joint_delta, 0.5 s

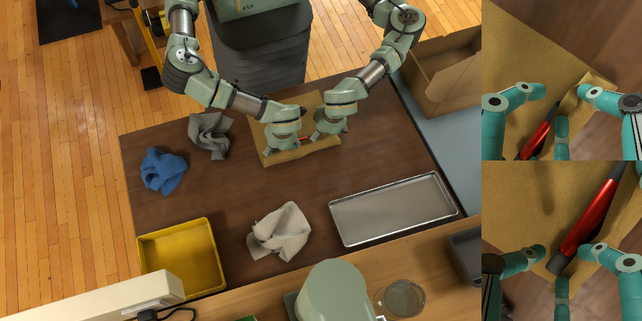R joints 103 15 -118 82 143 -88 83, 505 -70 842, -20 0 -98, 98 0 -20, 42, tips 0 -29 146, 25 15 146, -25 15 146. L joints 89 20 -95 84 136 -110 -21, 500 79 841, -21 0 -98, 49 87 -11, 42, tips 0 29 146, 25 -14 147, -25 -14 146. Torso joints 279. Base. Camera 1037 -252 1953, -42 5 -91, 27 96 -7

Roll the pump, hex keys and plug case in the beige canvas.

R501502499508498503503501t500500500i500500500m500499500 L500502499507500502503500t500500500i500500500m500500500 B500500500
